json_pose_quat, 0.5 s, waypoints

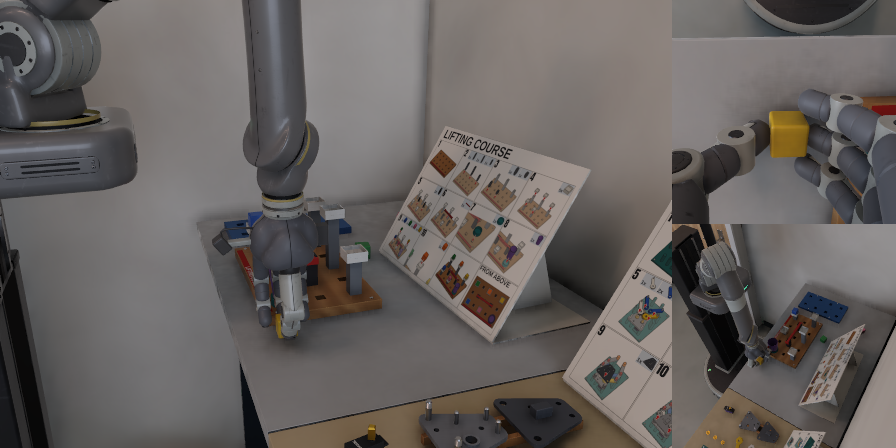R 357 -136 845, 1 6 -100, 7 100 6, 26, tips 0 -22 175, 30 19 177, 0 27 178, -30 21 177. Base. Camera 165 -952 1282, 30 90 -32, 95 -32 -1
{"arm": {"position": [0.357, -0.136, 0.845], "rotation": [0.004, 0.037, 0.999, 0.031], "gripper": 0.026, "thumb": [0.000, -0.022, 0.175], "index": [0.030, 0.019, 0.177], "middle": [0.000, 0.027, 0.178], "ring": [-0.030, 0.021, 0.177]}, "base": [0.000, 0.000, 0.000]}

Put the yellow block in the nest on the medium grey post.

{"arm": {"position": [0.406, -0.102, 0.922], "rotation": [0.001, 0.025, 0.999, 0.028], "gripper": 0.011, "thumb": [0.000, -0.019, 0.175], "index": [0.030, 0.020, 0.178], "middle": [0.000, 0.020, 0.176], "ring": [-0.030, 0.022, 0.178]}}
